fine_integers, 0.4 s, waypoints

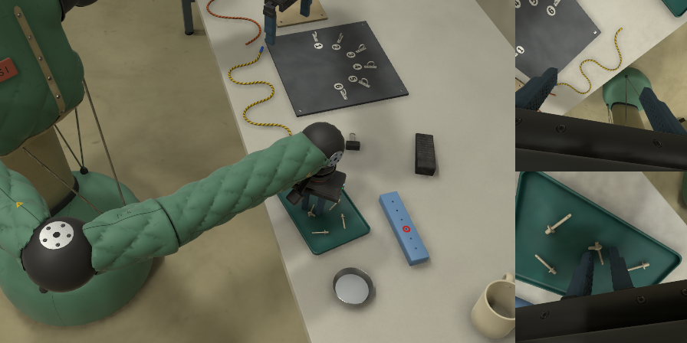R 786 227 16, 0 0 -100, -96 -29 0, 22. L 558 420 274, 0 0 -100, 0 -100 0, 110. Camera 1141 -405 1081, -38 47 -80, 78 63 0
78610,22729,1648,25222,-18700,-42,2202,55820,41961,27437,31401,-4,-24,11000

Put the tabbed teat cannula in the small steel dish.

78626,22751,1675,25278,-18742,-11,302,55822,41969,27431,31410,-3,-9,11000
